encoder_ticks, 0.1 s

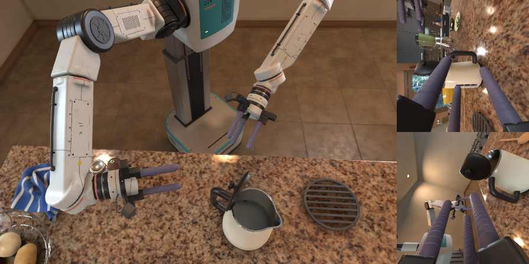R joints 148 52 -26 64 93 -121 -56, 586 -578 299, 45 88 -16, 79 -48 -38, 44. L joints 113 1 59 94 -25 14 70, 581 -336 185, 30 -89 -36, -49 18 -85, 66. Torso joints 782. Camera 840 -680 896, -44 32 -84, 65 76 -5
3727,2634,1750,2780,3105,669,1406,44,3329,2056,2719,3119,1762,2213,2843,66,782

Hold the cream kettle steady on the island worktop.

3640,2689,1876,2717,3131,623,1431,44,3239,2037,2748,3082,1704,2303,2811,66,782
